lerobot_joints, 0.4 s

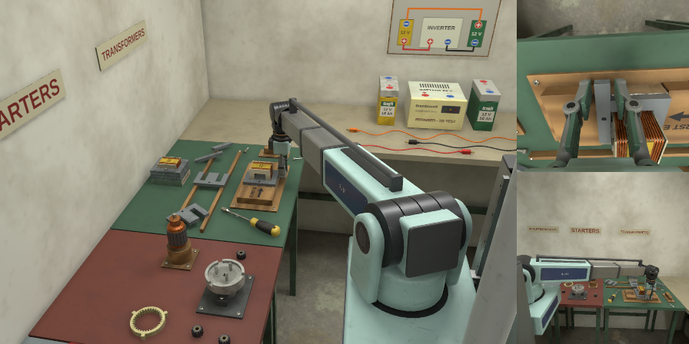R joints 65 82 159 189 -1 -82 116, 388 -724 48, -2 0 -100, 1 100 0, 29. Torso joints 701. Base. Camera 167 666 890, 19 -84 -51, -98 -20 -3
{"j1.pos": 64.7, "j2.pos": 81.8, "j3.pos": 158.9, "j4.pos": 188.7, "j5.pos": -0.9, "j6.pos": -82.0, "j7.pos": 116.1, "grip.pos": 30, "t1.pos": 701.2, "forward.pos": 0.0, "left.pos": 0.0, "turn_left.pos": 0.0}

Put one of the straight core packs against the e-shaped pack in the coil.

{"j1.pos": 65.9, "j2.pos": 81.7, "j3.pos": 155.0, "j4.pos": 184.8, "j5.pos": 0.8, "j6.pos": -81.1, "j7.pos": 114.6, "grip.pos": 28, "t1.pos": 701.2, "forward.pos": 0.0, "left.pos": 0.0, "turn_left.pos": 0.0}
